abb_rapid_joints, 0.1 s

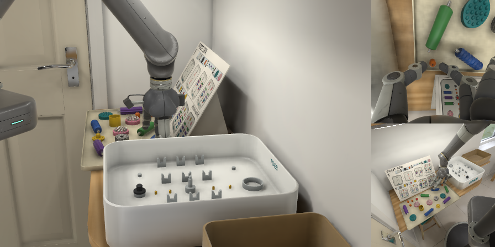R joints -41 33 11 110 -16 43 -95, 381 398 43, -4 4 -100, -73 68 5, 26, tips 0 -26 176, 30 124 157, 0 24 178, -30 125 157. Torso joints 758. Base. Camera 1129 -534 539, -55 77 -34, 81 58 0
MoveAbsJ [-40.6,33.0,10.7,110.2,-15.7,43.3,-95.3], vmax, fine, tool0;
g_MoveTo 26.5;
Set_thumb [0.0,-25.9,175.7];
Set_index [30.3,124.5,157.2];
Set_middle [0.0,23.8,178.1];
Set_ring [-30.3,124.6,157.1];
Set_torso [758.0];
Set_base [0.0,0.0,0.0];

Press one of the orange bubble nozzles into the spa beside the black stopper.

MoveAbsJ [-40.6,33.9,10.6,110.5,-15.6,41.8,-94.8], vmax, fine, tool0;
g_MoveTo 17.4;
Set_thumb [0.0,-20.9,175.7];
Set_index [30.3,124.4,157.4];
Set_middle [0.0,18.8,178.1];
Set_ring [-30.3,124.7,157.4];
Set_base [-0.1,0.0,0.0];
